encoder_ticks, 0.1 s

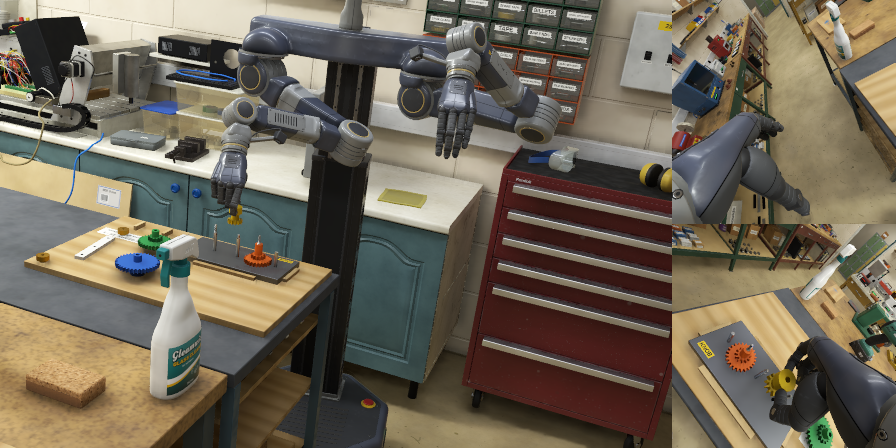R joints -68 65 93 125 -35 -85 -63, 423 -166 124, -1 0 -100, 99 16 -1, 14, tips 17 26 107, 17 66 108, 7 45 63, -10 43 56, -22 42 51. L joints 66 94 -50 108 81 -100 38, 447 278 360, 0 0 -100, -100 0 0, 96, tips 15 12 123, 21 -106 124, 4 -106 125, -13 -107 122, -28 -104 102. Torso joints 649. Base. Camera 2034 262 724, -93 -11 -34, -16 98 11
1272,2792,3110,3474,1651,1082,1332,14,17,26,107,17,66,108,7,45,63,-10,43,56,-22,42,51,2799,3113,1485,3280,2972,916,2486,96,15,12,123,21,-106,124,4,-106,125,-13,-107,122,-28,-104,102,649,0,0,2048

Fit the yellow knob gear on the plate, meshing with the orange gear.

1197,2811,3091,3410,1601,1157,1421,0,17,32,104,18,58,106,7,44,63,-10,43,56,-21,41,52,2799,3111,1483,3282,2970,917,2487,96,15,12,123,21,-106,124,4,-106,125,-13,-107,122,-28,-104,102,650,0,0,2048
